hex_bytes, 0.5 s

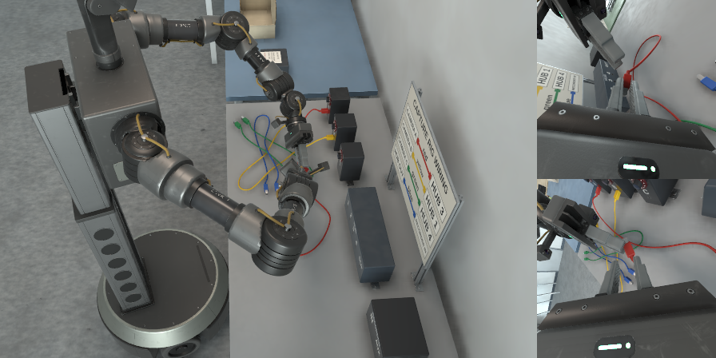R 103 1194 985, 11 67 74, 67 50 -55, 25. L 116 1212 1037, 15 40 -90, -38 87 32, 13. Base. Camera 2139, 0 78 63, 100 0 0

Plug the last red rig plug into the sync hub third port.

7FE855927914817698C66800800800800800800FFF800800800
